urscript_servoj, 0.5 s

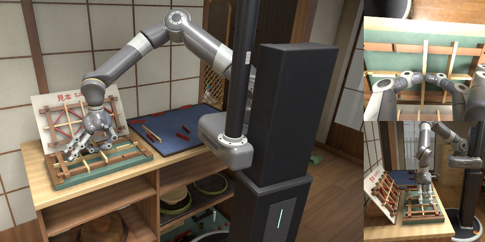R joints -28 56 47 93 -65 61 -25, 351 521 867, -1 2 -100, -21 98 2, 0, tips 0 -13 159, 30 123 158, 0 10 161, -30 126 155. Torso joints 776. Base. Camera -650 575 1432, 84 -36 -41, -38 -93 3
servoj([-0.4856, 0.9776, 0.8251, 1.6283, -1.1393, 1.0707, -0.4428])
rq_move(255)
set_thumb([0.000, -0.013, 0.159])
set_index([0.030, 0.123, 0.158])
set_middle([0.000, 0.010, 0.161])
set_ring([-0.030, 0.126, 0.155])
set_torso([0.776])
set_base([0.000, 0.000, 0.0000])

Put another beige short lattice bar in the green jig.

servoj([-0.4941, 0.9928, 0.8127, 1.6270, -1.1474, 1.0551, -0.4314])
set_thumb([0.000, 0.002, 0.149])
set_index([0.030, 0.127, 0.155])
set_middle([0.000, -0.013, 0.144])
set_ring([-0.030, 0.127, 0.155])
set_base([0.000, 0.000, 0.0001])
